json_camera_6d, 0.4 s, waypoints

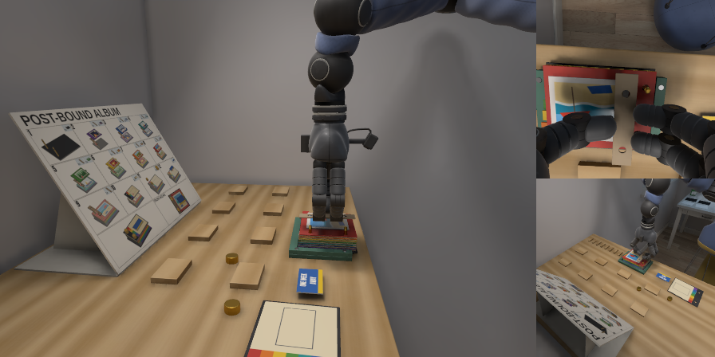R 111 70 689, 2 97 23, -14 23 -96, 14, tips 0 -21 159, 15 16 160, -15 16 160. Base. Camera 295, -1 -97 -23
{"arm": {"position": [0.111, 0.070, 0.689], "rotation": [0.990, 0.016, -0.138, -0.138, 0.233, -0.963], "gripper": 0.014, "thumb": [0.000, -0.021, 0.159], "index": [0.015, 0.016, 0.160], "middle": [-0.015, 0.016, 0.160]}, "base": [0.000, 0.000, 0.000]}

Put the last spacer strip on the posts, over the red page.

{"arm": {"position": [0.109, 0.077, 0.675], "rotation": [0.990, 0.016, -0.137, -0.137, 0.233, -0.963], "gripper": 0.000, "thumb": [0.000, -0.017, 0.157], "index": [0.015, 0.014, 0.159], "middle": [-0.015, 0.015, 0.159]}, "base": [0.000, 0.000, 0.000]}
